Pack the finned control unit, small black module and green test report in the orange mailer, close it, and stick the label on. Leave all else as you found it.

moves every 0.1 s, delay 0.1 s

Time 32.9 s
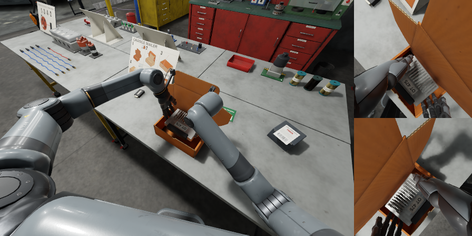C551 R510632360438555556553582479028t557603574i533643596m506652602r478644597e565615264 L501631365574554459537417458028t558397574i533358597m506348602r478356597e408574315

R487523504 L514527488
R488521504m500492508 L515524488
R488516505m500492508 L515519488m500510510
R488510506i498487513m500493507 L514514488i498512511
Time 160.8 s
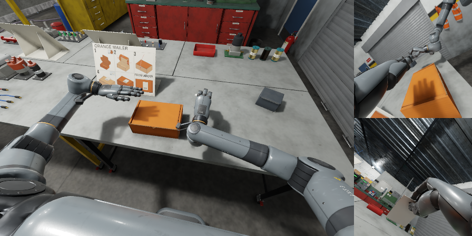C551 R529617382528538588509407536000t517544622i524556624m506558623r487554620e586596280 L436624374548587493413548490027t558397574i533357596m506351606r479359601e395589294

R438500494496496500500e461507513 L501513519503502509500
R438500494494495501500e460505511 L501512518503502510500
R439499494493495502500e459503510 L501512516503501509500
R438498493492495503500e457501508 L501511514503501509500m500501500
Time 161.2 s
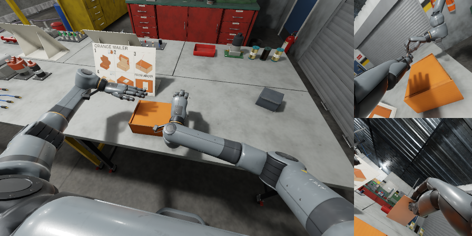C551 R498618379521544587507410544000t517544622i524556624m506558623r487554620e569599286 L436631383534594495406534495027t558397574i533357596m506350606r479359601e401585303

R441498492491495503500e459499506 L501511512503501509500m500497496
R448496492491496503500e464498504 L501510512504500509500
R460496493493497503500e472498502 L502509510503500507500
R480498496496498502500 L501504506
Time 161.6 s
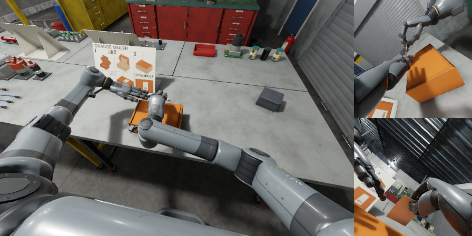C551 R474617376514555582508417555000t517544622i524556624m506558623r487554620e551598289 L436636389522598500402522497027t558397574i533357596m506351606r479359601e405583308

L501501502501500501500m500496495
hold
hold
R500500499 Lm500501500
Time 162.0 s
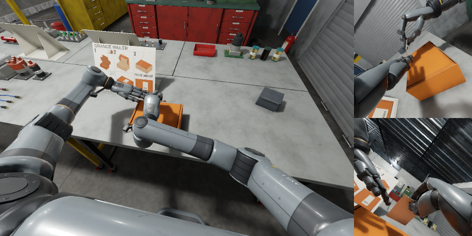C551 R471617376513557581509418557000t517544622i524556624m506558623r487554620e547598289 L436636390520598501402520498027t558397574i533357596m506350605r479359601e405582309

hold
Lm500496495
R500500499 Lm500494493
hold
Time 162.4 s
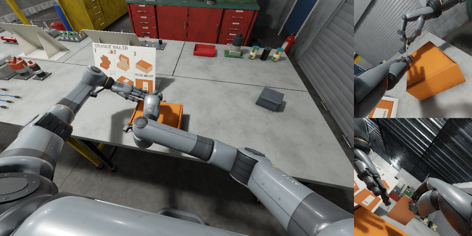C551 R471617376513557581509418557000t517544622i524556624m506558623r487554620e548598289 L436636390520598501402520498026t558397574i533357596m506352607r479359601e406582309

hold
Lm500501500
Rt501504499i500496499m500496498
R499508498 Lm500497496
R498518495 L501500499
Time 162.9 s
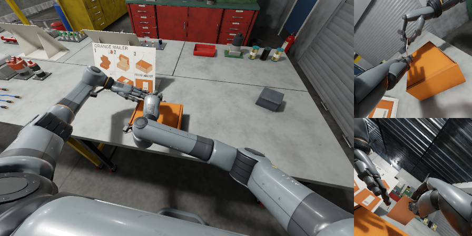C551 R471617376512557581509418557000t517544622i524556624m506558623r487554620e548598289 L436636390520598501402520498026t558397574i533357596m506352607r479359601e406582309

R498522490500499500500i500495498 L501500498m500494493
R498521485t501505498
R498520483e499503497 L501499498r500497496
R498522483e497498501 Lm500501500
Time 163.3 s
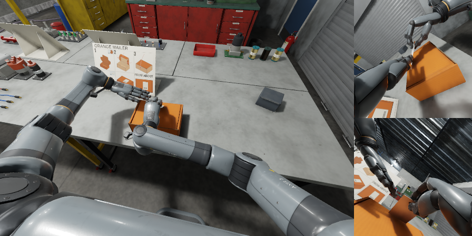C551 R470625372512557581508418557000t517544622i524556624m506557623r487554620e547601286 L436636390520598501402520498027t558397574i533357596m506350605r479359601e405583308

R498523487e495499500 L501500498
R498524491 L502501498
R499517494 L512505493m500495493
L524511486
